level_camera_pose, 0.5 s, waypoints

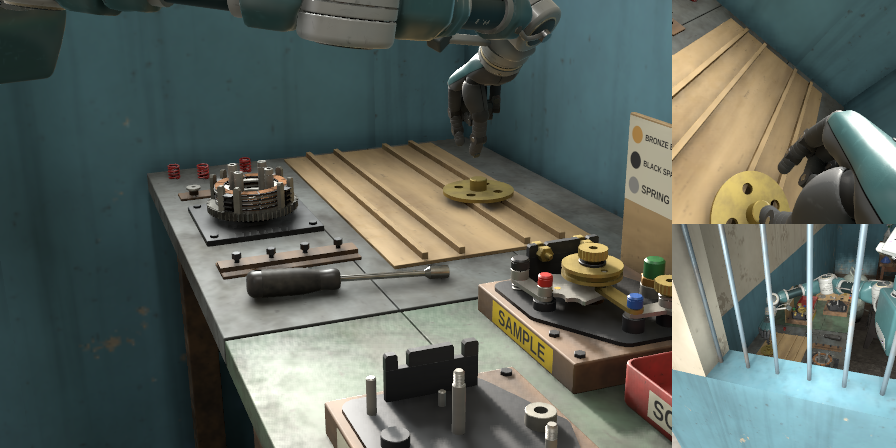R 171 328 1276, -2 100 7, -30 -7 95, 19, tips 15 23 124, 15 71 125, 7 44 74, -10 40 66, -21 39 60. Base. Camera 411, -1 33 94, 100 3 0
R543582569498600507470493595019t500500500i500500500m500500500r500500500l500500500 B500500500

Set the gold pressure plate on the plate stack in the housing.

R547586569498600507470493595019t500501500i500499500m500500499
